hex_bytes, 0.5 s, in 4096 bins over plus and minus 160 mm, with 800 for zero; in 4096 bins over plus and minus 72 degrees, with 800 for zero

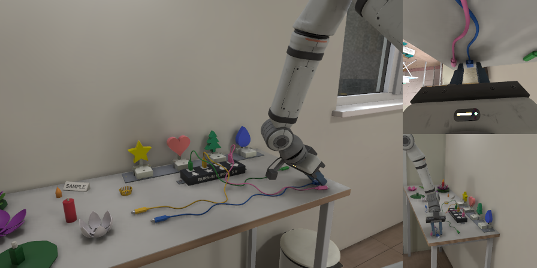R 341 321 684, 66 70 27, -37 -1 93, 30. Camera 339, -1 25 97, 100 2 0

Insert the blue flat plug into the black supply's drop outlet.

814800814800800800BAA
